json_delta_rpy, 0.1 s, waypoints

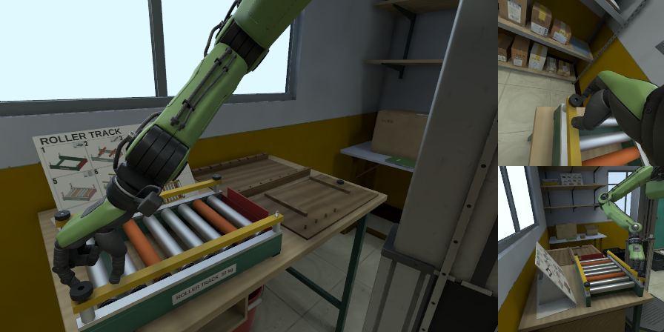R 279 -471 133, 1 -1 -100, 76 -65 1, 24, tips 15 20 124, 15 76 125, 6 43 74, -10 41 66. Base. Camera 395 -94 445, -75 -56 -34, -61 79 4

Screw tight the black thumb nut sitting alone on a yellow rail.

{"arm": {"position": {"x": -13.6, "y": 11.0, "z": 0.2}, "rotation": {"roll": 1.0, "pitch": 1.0, "yaw": 0.2}, "grip": 0.24, "thumb": {"thumb_x": 0.1, "thumb_y": 0.3, "thumb_z": 0.0}, "index": {"index_x": 0.2, "index_y": -3.3, "index_z": -0.3}, "middle": {"middle_x": 0.0, "middle_y": 0.0, "middle_z": 0.1}, "ring": {"ring_x": 0.0, "ring_y": 0.1, "ring_z": -0.8}}, "base": {"forward": 0.3, "left": 0.0, "turn_left": 0.0}}
